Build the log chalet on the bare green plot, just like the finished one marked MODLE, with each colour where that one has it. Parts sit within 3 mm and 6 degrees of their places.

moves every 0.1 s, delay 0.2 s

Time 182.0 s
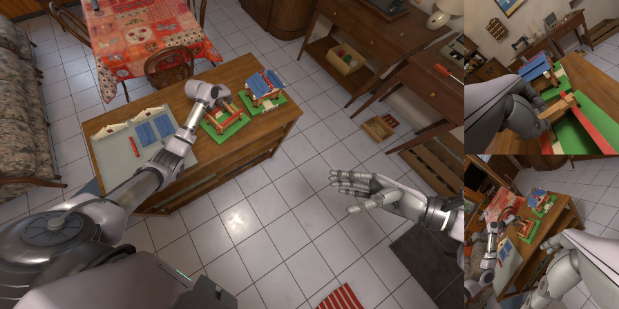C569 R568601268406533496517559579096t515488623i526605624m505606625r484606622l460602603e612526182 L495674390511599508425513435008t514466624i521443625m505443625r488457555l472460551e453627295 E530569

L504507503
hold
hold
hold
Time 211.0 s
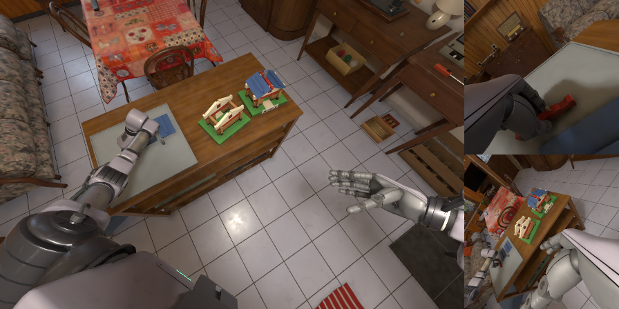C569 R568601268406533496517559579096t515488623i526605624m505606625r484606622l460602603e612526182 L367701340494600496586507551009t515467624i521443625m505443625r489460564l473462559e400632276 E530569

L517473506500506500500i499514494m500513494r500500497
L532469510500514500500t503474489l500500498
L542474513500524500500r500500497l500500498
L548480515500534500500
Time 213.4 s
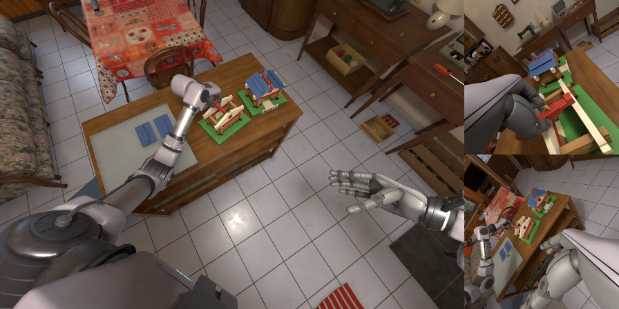C569 R568601268406533496517559579096t515488623i526605624m505606625r484606622l460602603e612526182 L482660379504600505430507429008t515466624i521442625m505443625r488458556l472460551e436637285 E530569

L505509501
hold
L500500500
hold
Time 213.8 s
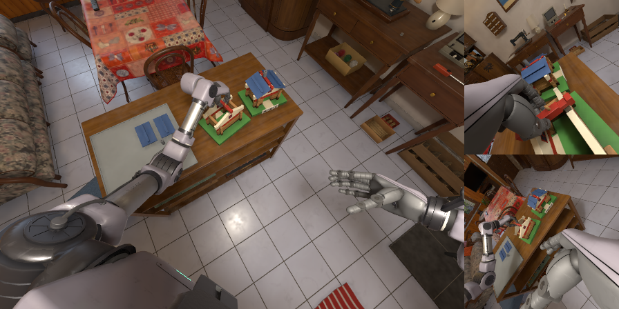C569 R568601268406533496517559579096t515488623i526605624m505606625r484606622l460602603e612526182 L488663381505600505425507434008t515466624i521442625m505443625r488458556l472460551e444634289 E530569

hold
L500502500500500501500
L500505500501500502500
L500506500
L500506500
L500506500
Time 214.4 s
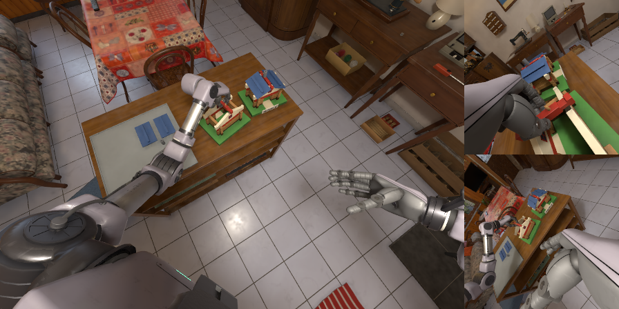C569 R568601268406533496517559579096t515488623i526605624m505606625r484606622l460602603e612526182 L488664381504600506425506434008t515466624i521442625m505443625r488458556l472460551e445634289 E530569

L500506500
L500505500
L500505500
L500506500
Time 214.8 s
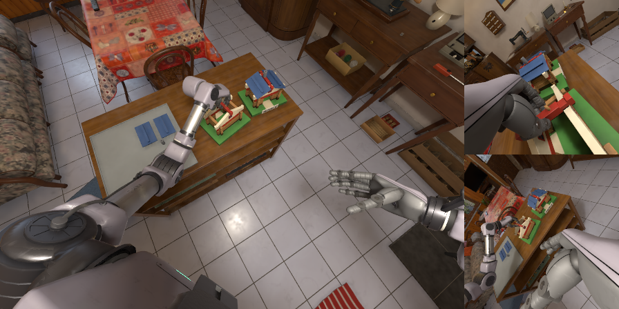C569 R568601268406533496517559579096t515488623i526605624m505606625r484606622l460602603e612526182 L488667381503600506425506434008t515466624i521442625m505443625r488458556l472460551e445634288 E530569

L500505500
L500503500
hold
hold
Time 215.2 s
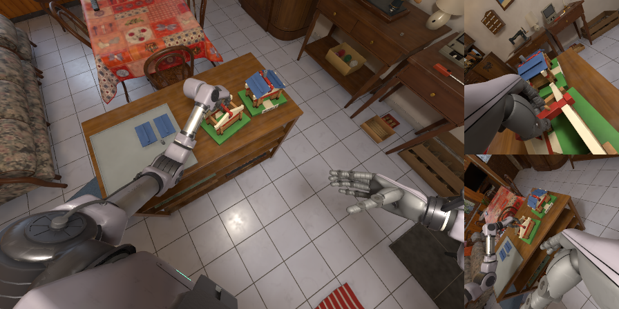C569 R568601268406533496517559579096t515488623i526605624m505606625r484606622l460602603e612526182 L488669381503600506425506434008t515466624i521442625m505443625r488458556l472460551e445635288 E530569

Lt503481493i499510496m500509496r500499499
Lt501494498i500503499m500503499r500499500
Lt500501500i500499500m500499500r500501500
Lr500501501
Li500499500m500499500
Lt500501500i500499500m500499500
Lt500503500i500497500m500497500
L500499500t500505500i501495500m500494500r500501503l500501503
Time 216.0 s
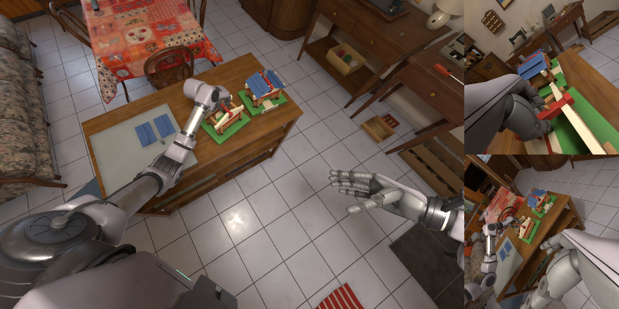C569 R568601268406533496517559579096t515488623i526605624m505606625r484606622l460602603e612526182 L488670381503600506425506434012t515468624i522440625m505441625r488458557l472460551e445635288 E530569

L500498500r500501505l500501504
L500495500t500501500r500501506l500501505
L499486500i500499500r500501505l500501505
L497479500r500500504
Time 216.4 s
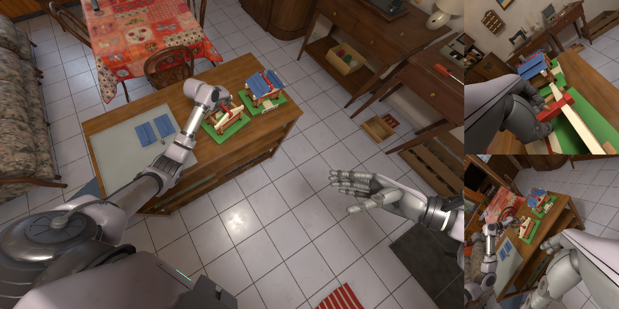C569 R568601268406533496517559579096t515488623i526605624m505606625r484606622l460602603e612526182 L488669381503600506425506434022t515472624i522435625m505435625r489459561l473461554e445635288 E530569

L491484499
L486493498l500500501
L490499498r500500501
hold
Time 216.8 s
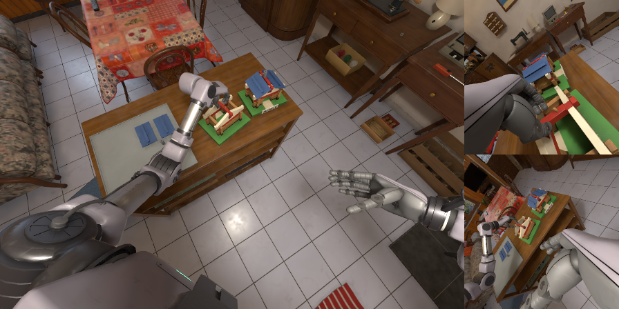C569 R568601268406533496517559579096t515488623i526605624m505606625r484606622l460602603e612526182 L484662381503600506425506434022t515472624i522435625m505435625r489459565l473462559e441635288 E530569

hold
L500500500
Li500499500
Lt500504501i501494501m500504498
Lt500516503i502481503m500516486
Lt500529501i503473501m500522466
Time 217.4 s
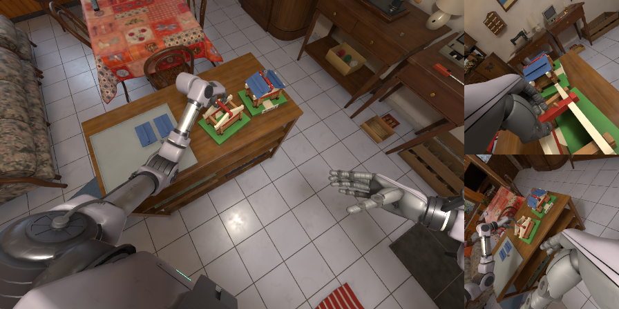C569 R568601268406533496517559579096t515488623i526605624m505606625r484606622l460602603e612526182 L484662381503600506425506434022t515472624i522435625m505435625r489460566l473462559e440635288 E530569

Lt500533498i503470498m500517460
Lt500524497i502479497m500504471
Lt500513497m500500486
Lm500500495
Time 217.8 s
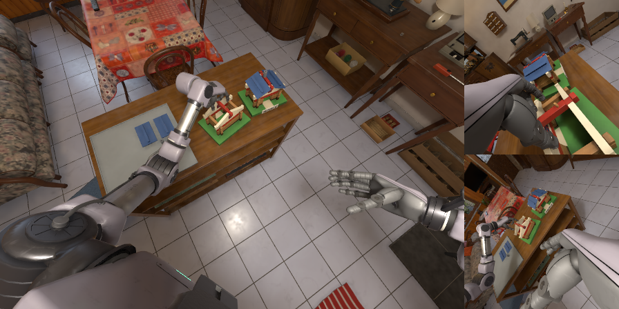C569 R568601268406533496517559579096t515488623i526605624m505606625r484606622l460602603e612526182 L484662381503600506425506434053t515499626i525405627m505457591r489460566l473462559e440635288 E530569

Lm500500495
L499499500t500499500i499505501
L494493498t500495501i499509501m500499498
L485489496t500492502i499510501
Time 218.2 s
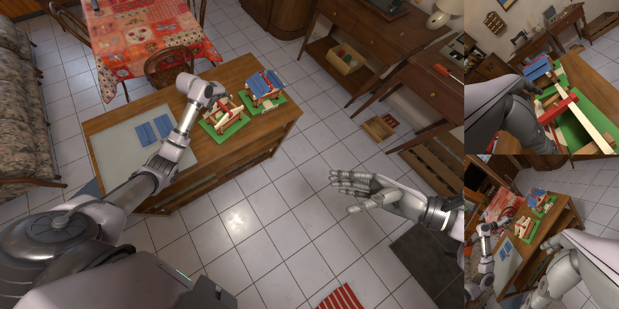C569 R568601268406533496517559579096t515488623i526605624m505606625r484606622l460602603e612526182 L484662381503600506425506434071t515512623i526395624m505457576r489460566l473462559e440635288 E530569

L468494495t500491501i499510500
L452503494499500501500t500490500i499510495
L441510494499499501500t500490496i499510491
L439515494499499500500t500490491i499509487
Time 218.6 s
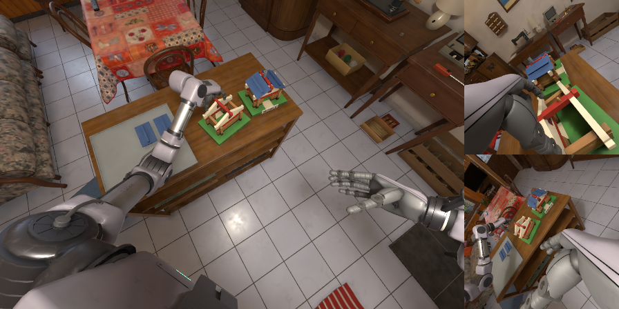C569 R568601268406533496517559579096t515488623i526605624m505606625r484606622l460602603e612526182 L473659379503600506425506434054t515502625i524409626m505456574r489460566l473462559e426635287 E530569

L438517492499499500500t500490488i499509489
L438518490499498500500t500490488i499509494
L439519487498498500500t500490492i499509497
L440519483498499501500t500490496i499507499
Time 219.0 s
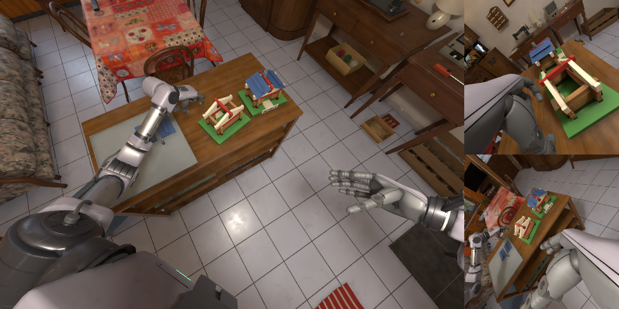C569 R568601268406533496517559579096t515488623i526605624m505606625r484606622l460602603e612526182 L450665376502600505426505433035t515490616i524422612m505456574r489460566l473462559e404630283 E530569

L442518481499499501500t500492499i499505500
L443518478499499500500i499505500
L443518475499499500500t500498500
L446517473499499501500t500499500
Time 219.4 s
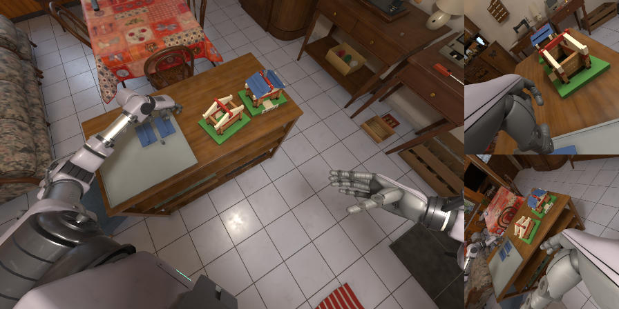C569 R568601268406533496517559579096t515488623i526605624m505606625r484606622l460602603e612526182 L423673368501600502428502431018t515478608i523432610m505456574r489460566l473462559e378616275 E530569

L451518472498499500500t500498500
L456518474497500500500t500497500
L463519479498499500500t500499499i500502499
L472519484t501495498i500506498m500500497r500500498l500500498
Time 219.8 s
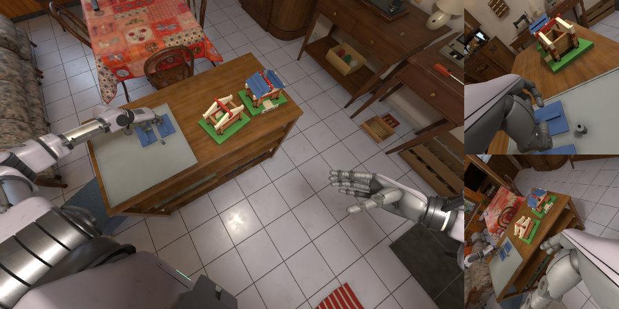C569 R568601268406533496517559579096t515488623i526605624m505606625r484606622l460602603e612526182 L397682355501600500429501430013t515474609i523435609m505456574r489460566l473462559e362586274 E530569

L480520489500499500500t500501500i500500501m500501500r500501500l500500501
L489518495t500500501i500498501m500500501l500500501
L496511497r500500501
L499503499500500501500
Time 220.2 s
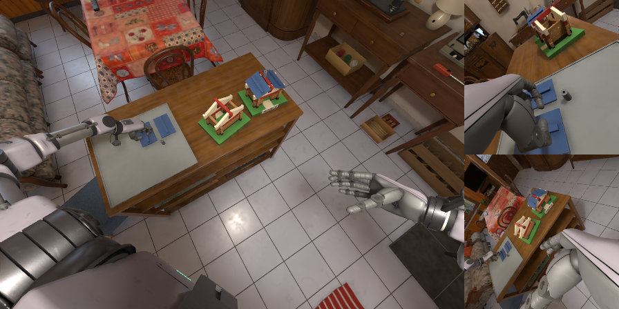C569 R568601268406533496517559579096t515488623i526605624m505606625r484606622l460602603e612526182 L386690349501600500430500429008t516471607i522439609m505457573r489460565l473462558e362588272 E530569

Li500499500
hold
B501501500
L500500500 B505508500
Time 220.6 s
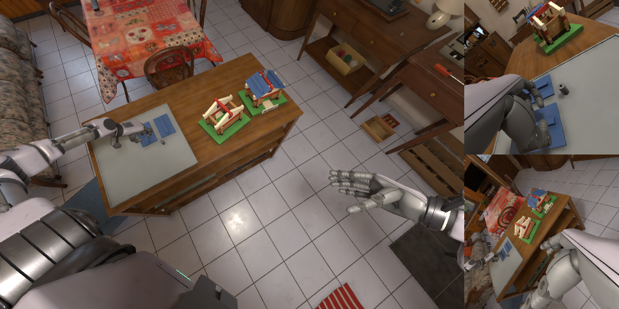C569 R568601268406533496517559579096t515488623i526605624m505606625r484606622l460602603e612526182 L385692348500600500430500429011t516472609i522436609m505456574r489460566l473462560e362592270 E530569

B511521500
B517530500
B518531500
B512521500
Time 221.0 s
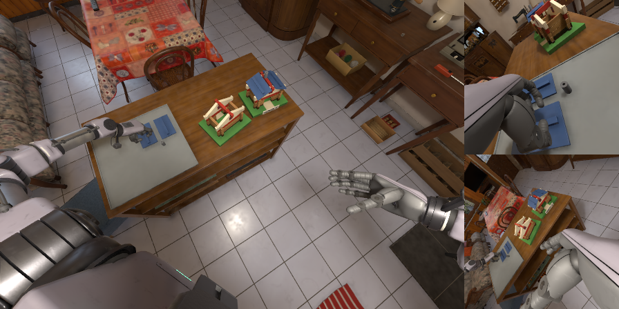C569 R571603272406533495517559579096t515488623i526605624m505606625r484606622l460602603e614528189 L388695352500600500430500429011t516472609i523435610m505456574r489460566l473462560e364594276 E530569

hold
hold
hold
hold
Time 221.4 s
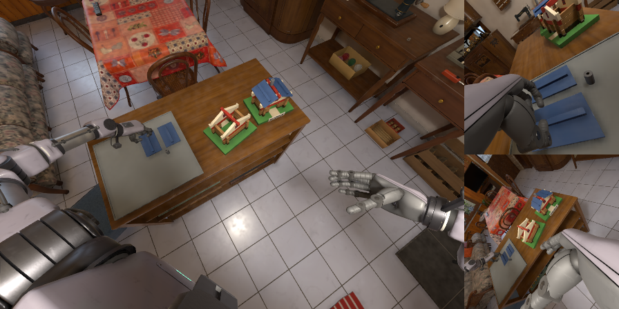C569 R568602265406533497518558579096t515488623i526605624m505606625r484606622l460602603e611526179 L387693349500600500428500430011t516472609i523435610m505456574r489460566l473462560e363593271 E530569

hold
hold
L500504500
L500510500
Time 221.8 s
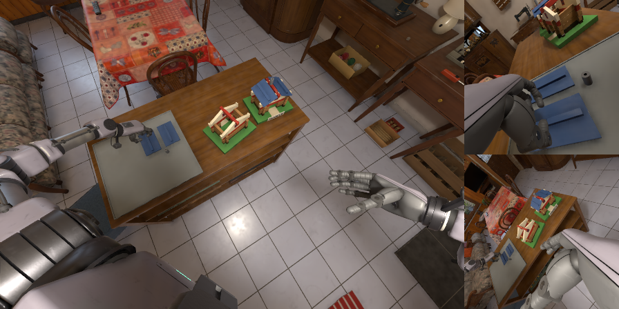C569 R568602265406533497518559579096t515488623i526605624m505606625r484606622l460602603e611526179 L387693349500600500428500430011t516472609i523435610m505456574r489460566l473462560e363593271 E530569

L501515500
L501518500
L501518500
L500516500
